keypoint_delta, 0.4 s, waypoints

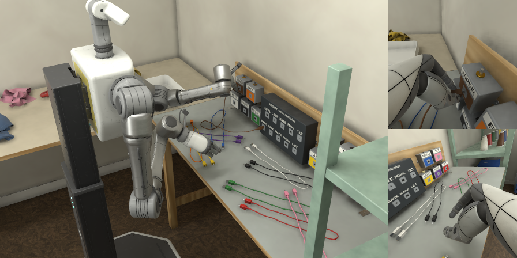R 47 993 1479, 53 70 47, 66 0 -75, 12, tips 15 31 134, 17 70 136, 7 47 80, -11 44 71. L 165 937 1938, 54 79 29, 47 0 -88, 1, tips 17 -39 135, 17 -63 136, 7 -49 68, -11 -47 60. Base. Camera 1916, -2 52 86, 100 4 0

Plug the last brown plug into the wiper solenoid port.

R501500500497501504503501497t501500500i500501500m500500500r500499500 L502501502499501503503501496t506463483i508536481m500500500r500500500
